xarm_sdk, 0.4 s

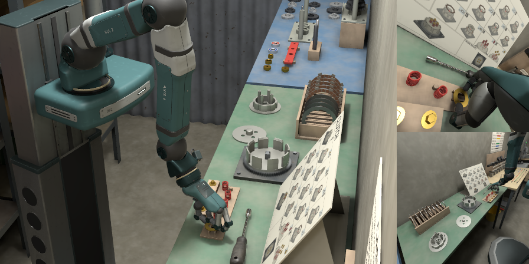R 474 -30 12, 1 0 -100, 99 -11 1, 20, tips 17 21 107, 17 70 108, 7 44 68. Base. Camera 1182 -1097 1041, -50 71 -50, 83 56 -2
arm.set_servo_cartesian([473.7, -30.4, 12.3, 179.5, 0.0, 83.7])
arm.set_gripper_position(181)
arm.move_thumb(17.0, 21.5, 106.9)
arm.move_index(17.1, 70.3, 108.1)
arm.move_middle(6.5, 43.5, 67.7)
base.move(0.0, 0.0, 0.0)

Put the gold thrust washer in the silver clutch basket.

arm.set_servo_cartesian([473.7, -28.3, 30.8, 179.5, 0.0, 83.9])
arm.set_gripper_position(49)
arm.move_thumb(16.6, 24.4, 105.7)
arm.move_index(17.4, 66.0, 106.5)
arm.move_middle(6.5, 43.5, 65.1)
